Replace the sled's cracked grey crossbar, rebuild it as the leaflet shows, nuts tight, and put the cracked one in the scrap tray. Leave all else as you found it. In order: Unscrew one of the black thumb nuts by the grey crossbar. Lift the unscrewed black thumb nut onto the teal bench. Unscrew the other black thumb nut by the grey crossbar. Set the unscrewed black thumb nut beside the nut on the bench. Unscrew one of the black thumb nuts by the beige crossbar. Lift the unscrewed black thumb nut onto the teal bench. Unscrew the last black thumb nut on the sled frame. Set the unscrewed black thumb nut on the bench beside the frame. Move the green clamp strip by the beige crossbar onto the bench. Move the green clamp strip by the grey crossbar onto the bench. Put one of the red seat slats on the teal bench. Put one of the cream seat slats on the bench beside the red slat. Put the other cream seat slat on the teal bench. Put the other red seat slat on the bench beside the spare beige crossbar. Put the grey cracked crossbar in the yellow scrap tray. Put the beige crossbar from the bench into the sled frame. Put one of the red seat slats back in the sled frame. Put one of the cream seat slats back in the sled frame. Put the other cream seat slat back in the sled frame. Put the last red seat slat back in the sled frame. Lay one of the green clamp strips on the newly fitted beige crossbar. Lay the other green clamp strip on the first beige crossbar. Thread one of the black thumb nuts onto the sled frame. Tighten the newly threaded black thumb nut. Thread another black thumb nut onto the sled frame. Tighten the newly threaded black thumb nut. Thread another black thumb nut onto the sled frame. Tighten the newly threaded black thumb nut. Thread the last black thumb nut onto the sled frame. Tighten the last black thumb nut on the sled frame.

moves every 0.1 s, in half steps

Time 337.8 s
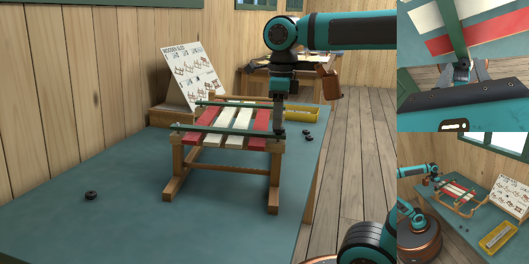C519 R549569467500600500529500596048

R417480496498482501500
R384488494498460501500
R362496494498440500500
R352498492500416500500
R347500491500400502500
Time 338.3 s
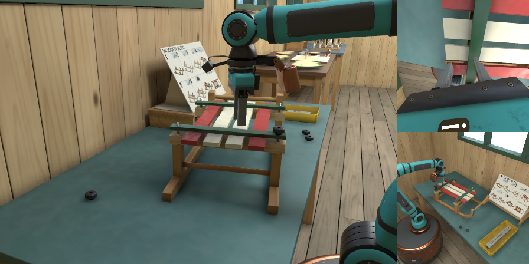C519 R521567466501600500487500599048

R348500490500390502500
R348500491500386502500
R348498491499386502500
R347498490499386502500
R347498491500386503500
